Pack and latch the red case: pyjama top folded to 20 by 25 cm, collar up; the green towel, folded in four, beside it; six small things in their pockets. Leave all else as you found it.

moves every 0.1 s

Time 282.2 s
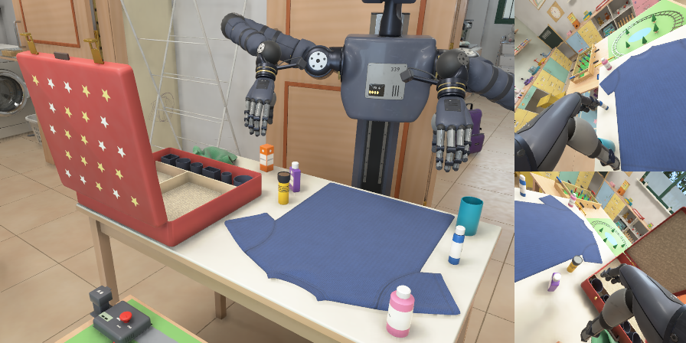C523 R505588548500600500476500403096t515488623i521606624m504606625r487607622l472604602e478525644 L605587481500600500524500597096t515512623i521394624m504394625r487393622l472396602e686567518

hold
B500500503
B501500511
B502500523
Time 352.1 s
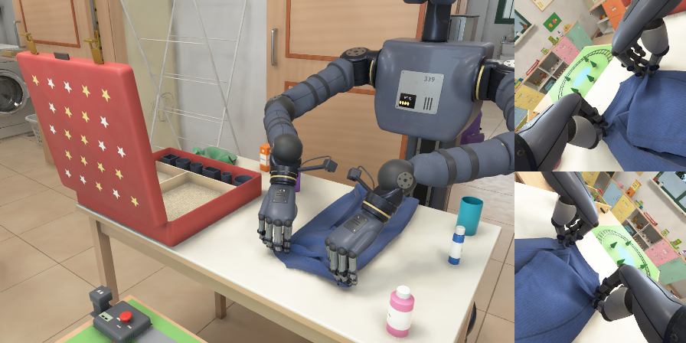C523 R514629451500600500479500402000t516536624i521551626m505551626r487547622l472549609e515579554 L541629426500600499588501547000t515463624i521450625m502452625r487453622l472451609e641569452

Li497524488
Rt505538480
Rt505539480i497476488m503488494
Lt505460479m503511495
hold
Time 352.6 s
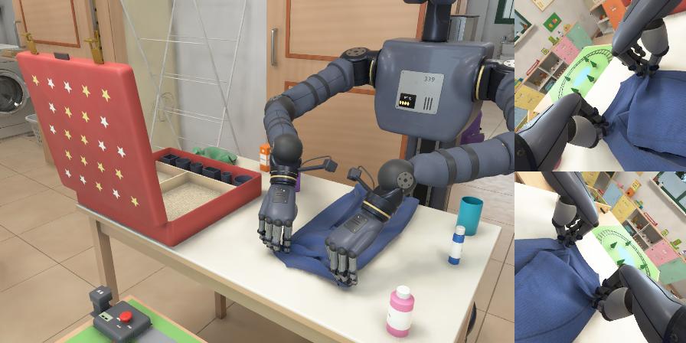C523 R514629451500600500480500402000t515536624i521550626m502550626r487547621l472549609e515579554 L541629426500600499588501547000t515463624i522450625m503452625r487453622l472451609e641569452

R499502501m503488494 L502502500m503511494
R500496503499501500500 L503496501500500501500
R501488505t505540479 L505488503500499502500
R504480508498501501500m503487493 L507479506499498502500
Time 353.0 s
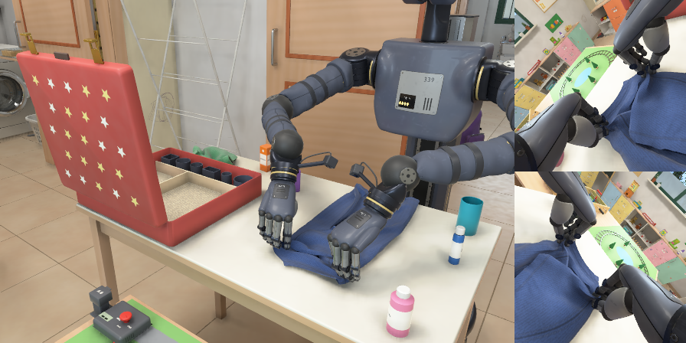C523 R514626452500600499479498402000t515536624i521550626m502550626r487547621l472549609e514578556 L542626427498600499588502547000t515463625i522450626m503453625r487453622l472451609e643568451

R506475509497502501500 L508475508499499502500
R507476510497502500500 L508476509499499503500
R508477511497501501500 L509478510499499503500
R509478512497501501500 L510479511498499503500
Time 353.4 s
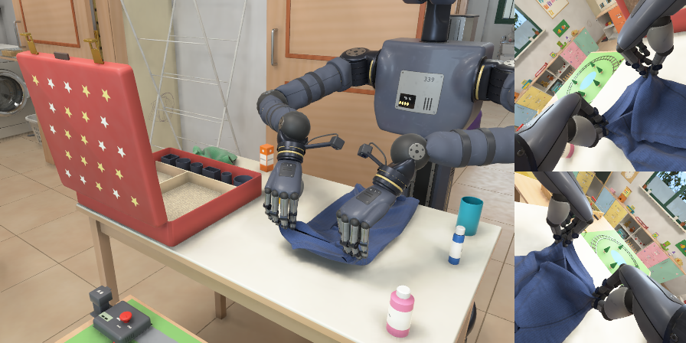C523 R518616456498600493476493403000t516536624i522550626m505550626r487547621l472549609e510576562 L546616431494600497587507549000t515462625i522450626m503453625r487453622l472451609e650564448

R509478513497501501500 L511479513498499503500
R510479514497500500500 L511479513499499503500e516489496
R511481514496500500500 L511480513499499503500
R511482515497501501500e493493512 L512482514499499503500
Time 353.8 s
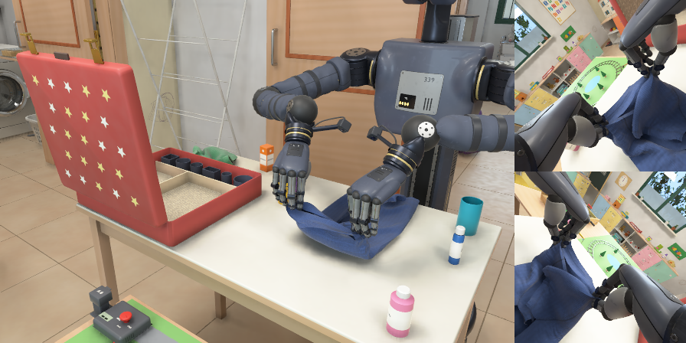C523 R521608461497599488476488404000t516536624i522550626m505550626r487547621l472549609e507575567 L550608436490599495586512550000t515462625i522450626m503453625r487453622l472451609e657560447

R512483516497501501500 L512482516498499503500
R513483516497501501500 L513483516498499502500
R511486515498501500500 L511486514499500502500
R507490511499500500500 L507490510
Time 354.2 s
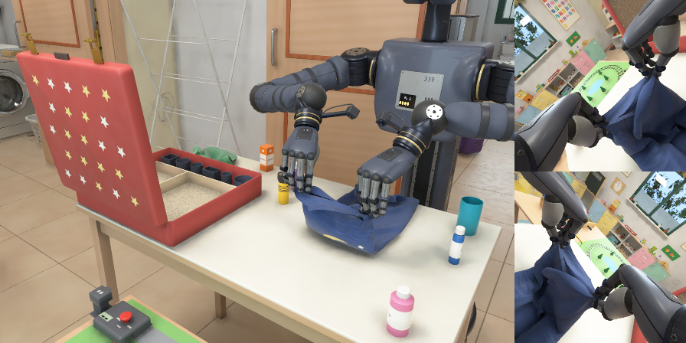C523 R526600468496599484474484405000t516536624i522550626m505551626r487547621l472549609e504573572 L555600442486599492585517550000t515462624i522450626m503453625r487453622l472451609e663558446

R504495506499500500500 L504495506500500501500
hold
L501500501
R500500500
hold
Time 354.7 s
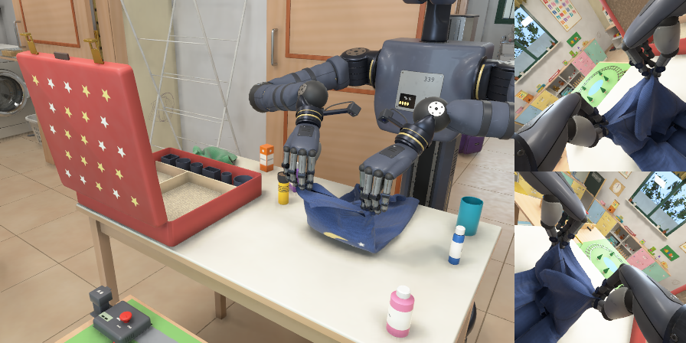C523 R527599469496599483474483405000t516536624i522550626m505551626r487547621l472549609e504572574 L556599444485598492585517550000t515462624i522450626m503453625r487453622l472451609e664558446

hold
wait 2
R502497503499500501500 L502497503499500501500
R504494506498500501500 L505494506498499502500
R507491509497501501500 L508491508498499503500
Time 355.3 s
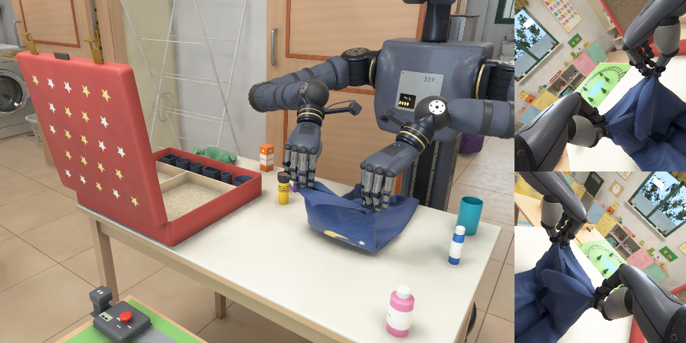C523 R528598471495598482474481405000t516536624i522550626m505551626r487547621l472549609e503572575 L557598445484598490584519551000t515462624i522450626m503453625r487453622l472451609e665557446

R508489511496501501500 L509489509498499503500
R509488511495500501500 L509489510498499504500
R508489511496500501500 L508489510497499504500
R506492509497501501500 L507492508
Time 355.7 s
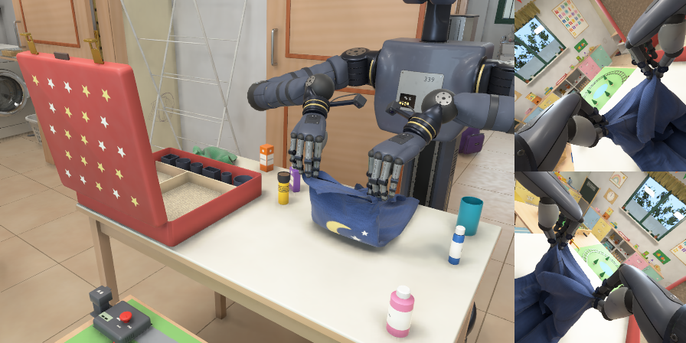C523 R532593475493597476474475407000t516536624i522550626m505551627r487547621l472549609e502572578 L561593449478597486582526551000t515462624i522450626m502453625r487453622l472451609e670557446

R504494506 L505494505499500501500
R501497502499500500500 L502497502
R500499500
hold
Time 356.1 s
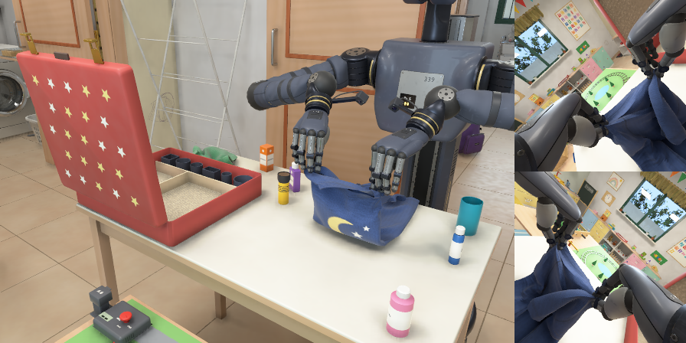C523 R532592476492596474473473408000t516536624i522550626m505551627r487547621l472549609e502572579 L562592450477596485582527551000t515462624i522450626m502453625r487453622l472451609e671557446

hold
hold
B497500500
B487500500
B471500500
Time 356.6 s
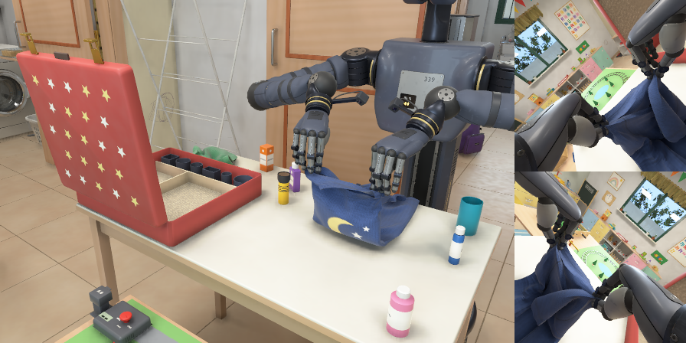C523 R533592477493596474473473407000t516536624i522550626m505551627r487547621l472549609e503572581 L562592450477596486582527551000t515462624i522450626m502453625r487453622l472451609e672557448

B457500500
R504496505 L504496505499500501500 B451500500
B452500500
B460500500
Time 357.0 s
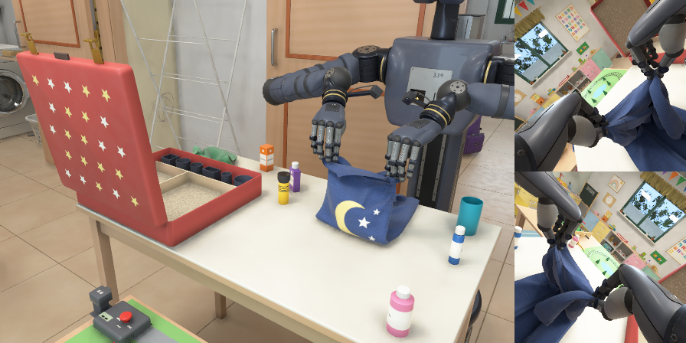C523 R547591494492596473474472408000t516536624i522550626m505551627r487547621l472549609e516572596 L576591468477596485582528551000t515462624i522450626m502453625r487453622l472451609e684557463

B474500500
hold
hold
hold
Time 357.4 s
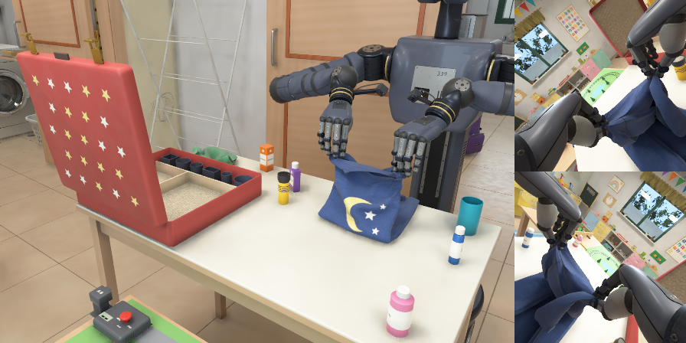C523 R551591499492596474473473408000t516536624i522550626m505551627r487547621l472549609e520572601 L580591472477596485582528551000t515462624i522450626m502453625r487453622l472451609e689557468

hold
hold
hold
hold
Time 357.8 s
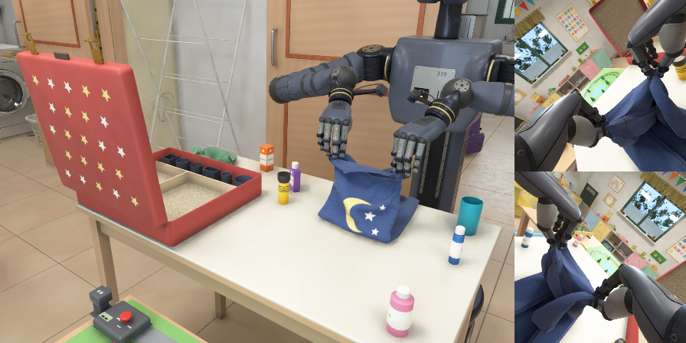C523 R550591498493596474473473408000t516536624i522550626m505551627r487547621l472549609e520572601 L580591472477596485582527551000t515462624i522450626m502453625r487453622l472451609e689557468

hold
hold
hold
hold
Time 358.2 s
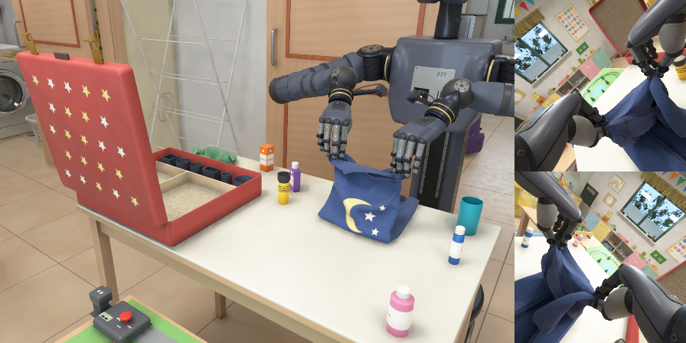C523 R550592498493596474473473408000t516536624i522550626m505551627r487547621l472549609e520572601 L580592472477596485582527551000t515462624i522450626m502453625r487453622l472451609e689557468

hold
hold
hold
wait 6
R503502503499500500500 L504502503499500501500
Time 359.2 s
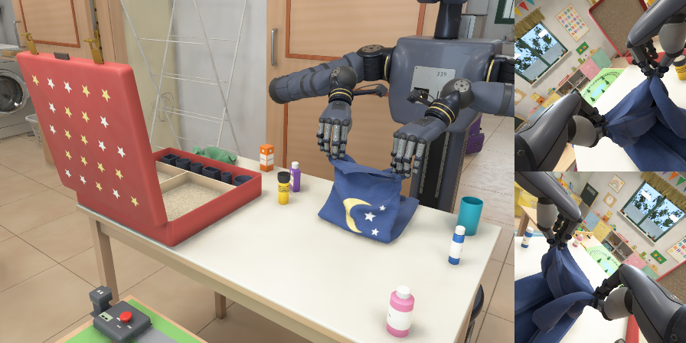C523 R550592498493596474473473408000t516536624i522550626m505551627r487547621l472549609e520572601 L580592472477596485582528551000t515462624i522450626m502453625r487453622l472451609e689557468

R507505506497500501500 L508505507498500503500
R511508510496501502500 L512509510498499504500
R513510512495501502500 L514511512498499504500
R513512512494500501500 L515512512497499504500
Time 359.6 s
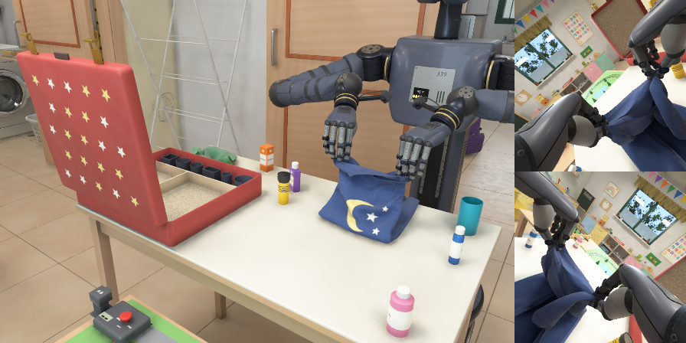C523 R555595502490594467473466410000t516536624i522550626m505551627r487547621l472549609e520576604 L585596476471594482579534550000t515462624i522450626m502453625r487453622l472451609e693561469

R512513512494500501500 L514513513497499505500
R511514512495501502500 L512514513497499505500
R511515512495501502500 L511514513497500504500
R510515513495500501500 L511515513498500504500
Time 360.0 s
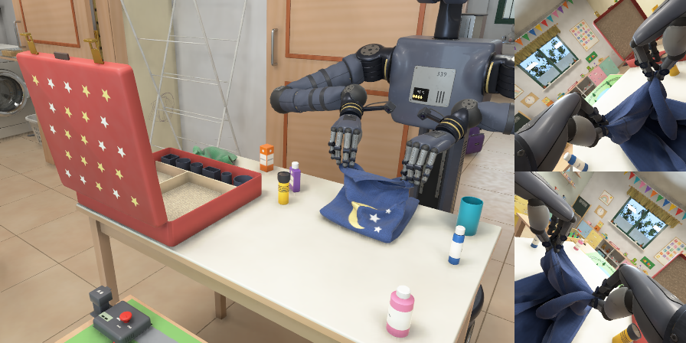C523 R560601507488591460474458413000t516536624i522551626m505551627r487547621l472549609e521583609 L590601482465591477576542549000t515462624i522449626m502453625r487453622l472451609e698567470

R509515513496500501500 L510515513498500504500
R508516513496500501500 L509516512498500504500e507512504
R508517512496500502500e504511514 L508517511498500504500e506512504
R507517511496500502500e504511514 L508517512497500504500e506514505
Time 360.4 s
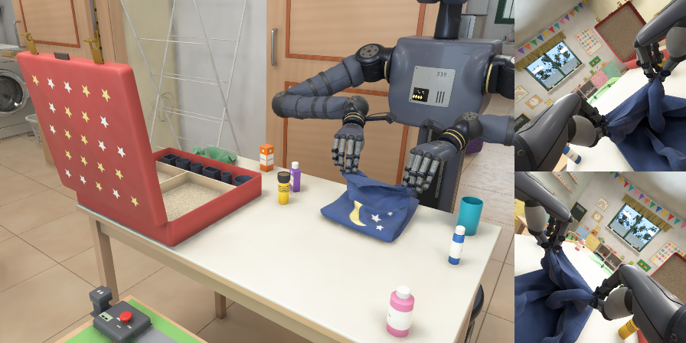C523 R563608513486588454475452416000t516536624i522551626m505551627r487547621l472549609e523588616 L593608487460588474573548548000t515462624i522449626m502453625r487453622l472451609e702572472

R507517511496500501500e506512515 L508517512497500504500
R506518511496500501500e506513516 L507518511498500504500
R506519511495500501500e507512516 L506519510498500503500
R505519510495500501500 L505519510498500503500
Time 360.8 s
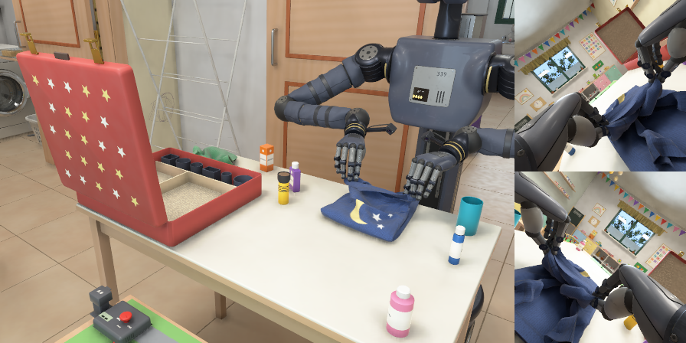C523 R566616517485584448475446420000t516536624i522551626m505551627r487547621l472549609e526594623 L596616491455584471571554546000t515462624i522449626m502453625r487453622l472451609e704579474

R503518509496500501500 L503518510498500504500
R501515508498500501500 L502514508498500503500
R501510505498500501500 L501510505
R501505502 L501505502
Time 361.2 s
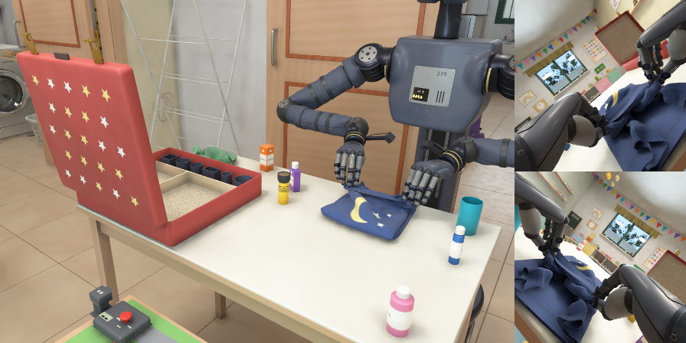C523 R566621520483582445476442422000t516537624i522551626m505551627r487547621l472549609e528597628 L597621494452582469569557545000t515462624i522449626m502453625r487453622l472451609e705585477

hold
R500500500
L500500500
hold
hold
hold
L500500499
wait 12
Rt504539480
Rt504534483i497480490m499490493r500502501l500502500 L500501500499500501500t504467483i496520490m502507495r500497500l500498500
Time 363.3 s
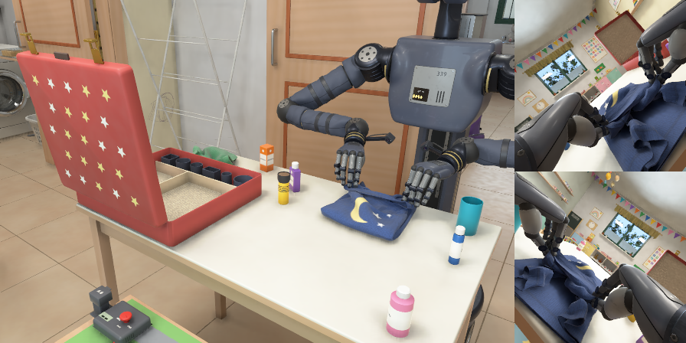C523 R566622520483582445476442422000t516537624i522551626m505551627r487547621l472549609e528597628 L597622494452582469569557545000t515462624i522449626m502453625r487453622l472451609e705585477

R500501500t501516494i499497498m499502497r499511501l499509501 Lt501485494i498505497m501496499r499489501l499492501
Rt500495500i499511500m499512500r499517501l500518501 L501501501500500500500t500506499i499488500m501484500r500485500l499484501
R500501501t500488500i499516499m501515499r500517500 L501501501t500513500i499484500m501482500r500483500l500484500
R500501501t499485501i499517499m501515499l501509499 Lt500517501i499481500m502482500
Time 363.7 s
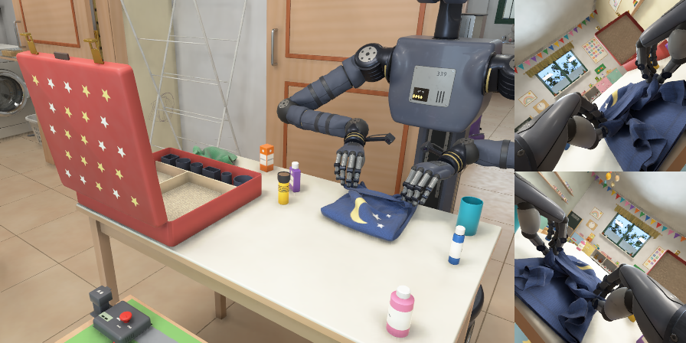C523 R566622520483582445476442422011t516535624i521559626m504561626r487562622l472564610e528597629 L597622494452582468569558544009t515464623i521441626m503440625r487439622l471437610e705586477

Ri500510499m500508499r501507499l501506499 L500501500t500512501i499490499m501490500r500492500l501494499
R500501500t500497500i500503500m500503500 L500501500t500504500i500498499m501497500l501496499
R500501500i500499500 L501501500
R500501500m500499500 Lt500499500
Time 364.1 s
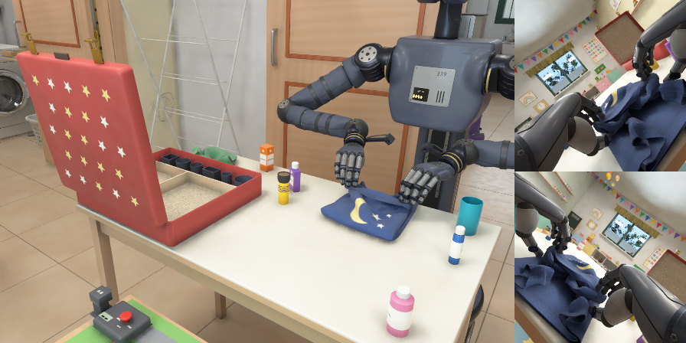C523 R566622520483582445476443422029t515525624i521569625m504569625r488569621l473570609e529598629 L597623494452582468569558544028t515475624i521432625m504431625r487431622l473430609e705586477

R500501501m500499500 L501501501l500499500
hold
hold
hold
hold
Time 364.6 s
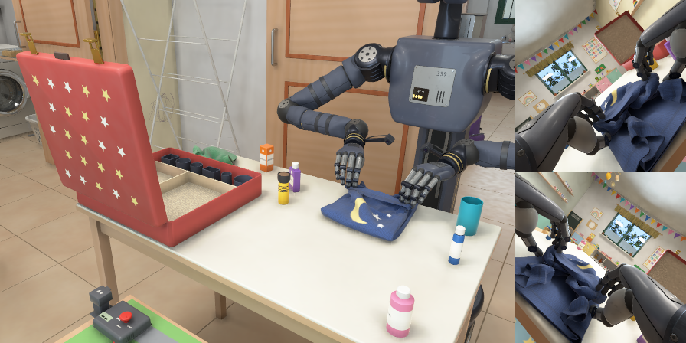C523 R566623520483582445476442422028t515525624i521568625m504568625r488569621l473570609e529598629 L597623495452582468569558544027t515474624i521432625m504432625r487431622l473430609e706586477

R501494501503499500500 L500493501501500498500
R502487502506499499500 L500486501503501496500
R501480500509499497500 L500480501505501492500
R500477498511498496500 L499478500507502490500e491474488
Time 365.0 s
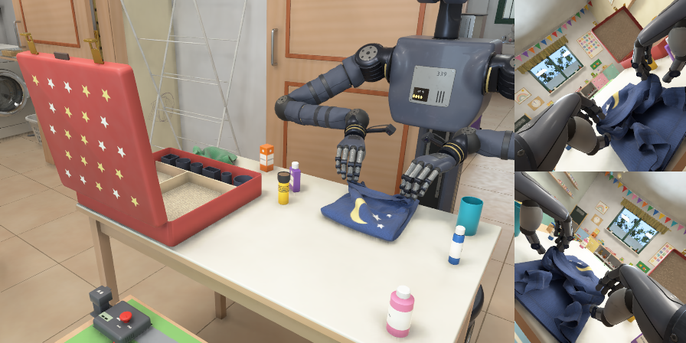C523 R567617521487587453476451416028t515525624i521568625m504568625r488569621l473570609e526594626 L597617495459587474574549547027t515474624i521432625m504432625r487431622l473430609e704582475

R498478495513497497500 L495478498507503488500
R497480491514497497500 L492480495507502487500
R496483485515498496500e491475468 L489482492508502487500
R496485482514498496500e493476469 L487485491508503488500
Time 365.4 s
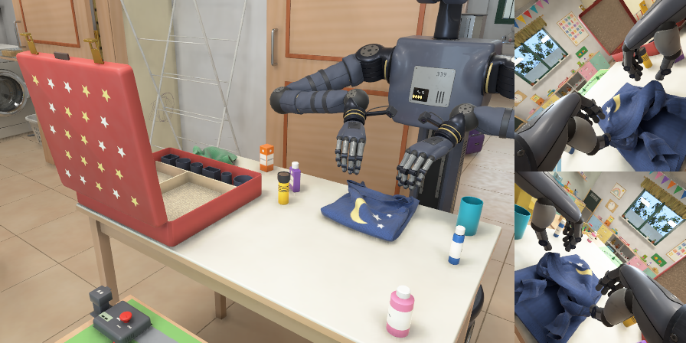C523 R566610517492595470477468408028t515525624i521568625m504568625r488569621l473570609e521584614 L595610493473595484582532548027t515474624i521432625m504432625r487431622l473430609e698570470

R496489484510498497500 L488489492506502491500
R497494490506498498500 L492494494503501494500
R498497495503499499500 L496497498
hold
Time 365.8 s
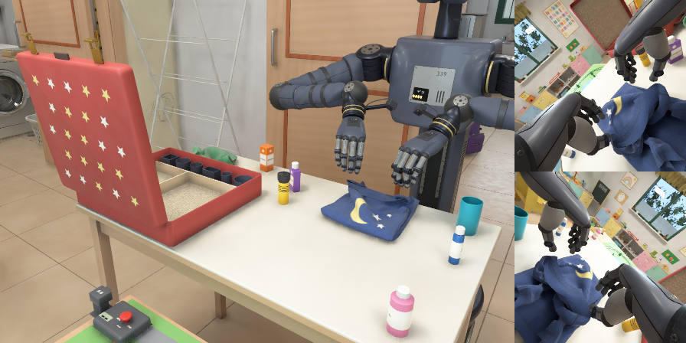C523 R564606513495598480479480404028t515525624i521568625m504568625r488569621l473570609e521579607 L591606491482598490585521548027t515474624i521432625m504432625r487431622l473430609e693565469

hold
hold
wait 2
R498500497501496501500t500496500i500504500m500504500r500504500l500504500 L498500497500504498500t500504500i500496500m500496500r500496500l500496500
R496500494503492502500 L496500495499508496500
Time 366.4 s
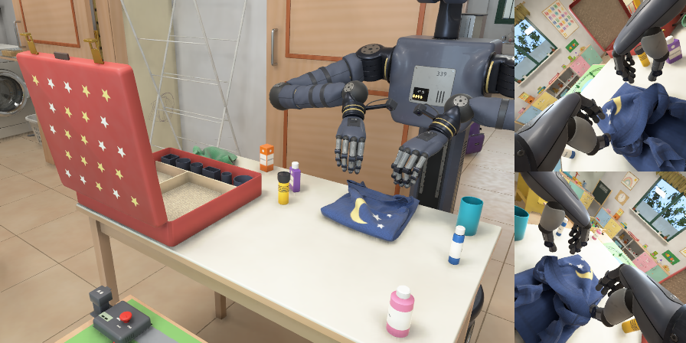C523 R564606512495598480481480404029t515525624i521569625m504568625r488569621l473571609e520579607 L591606491482598490587520546028t515475624i521431625m504431625r487431622l473429609e693564469

R494501492505489503500 L493501493498512495500
R494502490506486504500 L492502493498515494500
R494502490505485505500 L492503493498515493500
R494503490505485504500 L493503493498515493500
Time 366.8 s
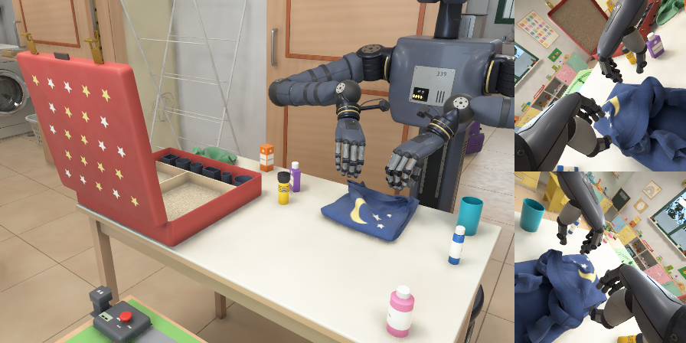C523 R562607509493599486498486401035t515522624i521572625m504572625r488573621l473574609e520575605 L589607488488599490594514529035t515478624i521428625m504428625r487427622l472426609e692561468

R495504492506485504500 L494504494498515493500
R495505492506485504500 L494504495497516493500
R496506493505485505500 L494506496497516493500
R497508494504485505500 L495508496497515494500e491492499
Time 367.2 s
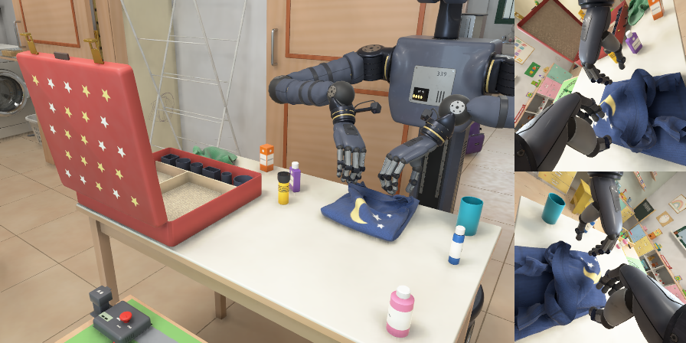C523 R559610505488599494524496403035t515522624i521572625m504572625r488573621l473574609e520572601 L586609485498599488600503503035t515478624i521428625m504428625r487427622l473426609e688558468

R498514496502487504500 L496515497496513497500
R498521497500489504500 L497521498496511499500
R499524498499489504500e501506502 L498524499496511500500
R501522500498489504500e501505503 L500522501496510501500
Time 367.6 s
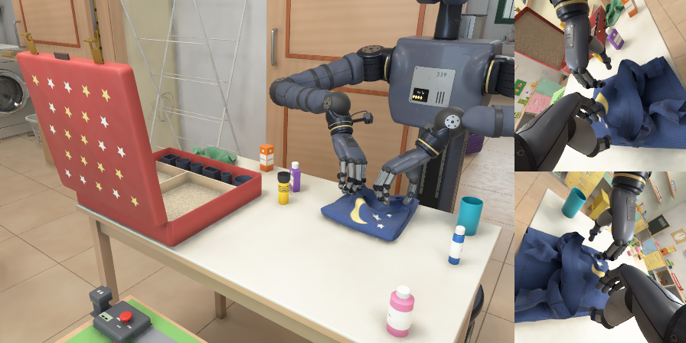C523 R559618504483598492542500409035t515522624i521572625m504572625r488573621l473574609e520574600 L584618484498598482599499485035t515478624i521428625m504428625r487427622l472426609e686559468

R506515508 L506515508497506501500
R512508516 L512507515
R515503521500500500500 L515502520500501500500
R515501521 L515501521
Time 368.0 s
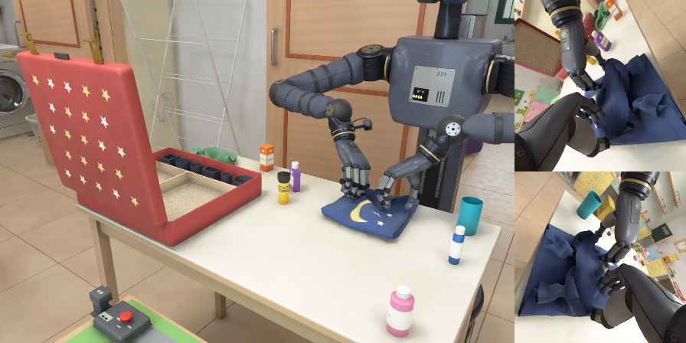C523 R563622509482598490547499412036t515522624i521572625m504572625r488573621l473574609e520576604 L588622490496598480598500479035t515478624i521428625m504428625r487427622l472426609e689562468

R515502520 L515502520
R516503520 L515503520
R515503520 L515503520
R515502520 L516502520
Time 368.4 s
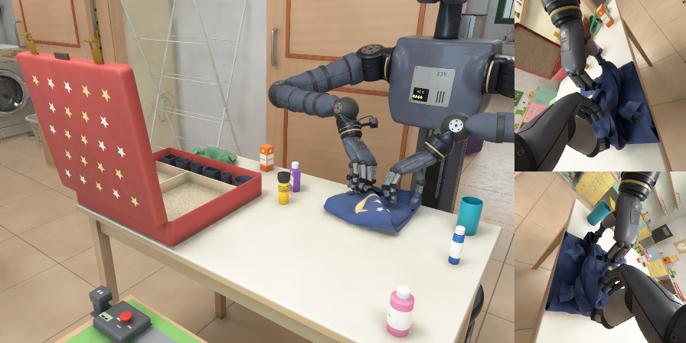C523 R569623518482598490547499411036t515522624i521572625m504572625r488573621l473574609e520578609 L595623498496598480598500479035t515478624i521428625m504428625r487427622l472426609e692564469

R516502520i501499500 L515502520
R515502520 L515502520
R515502520 L515502520e506502500
R514500519 L515500519e504502501
